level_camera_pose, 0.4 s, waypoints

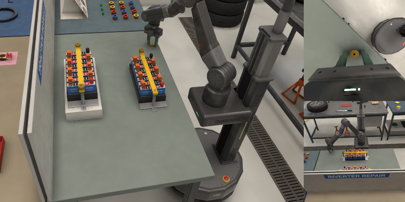R 89 1059 1676, 0 100 0, 86 0 -50, 43. Base. Camera 1067, 6 68 73, 100 -8 0
R522765669500600500586500450043 B500500500

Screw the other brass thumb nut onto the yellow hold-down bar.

R522765669500600500586500450000
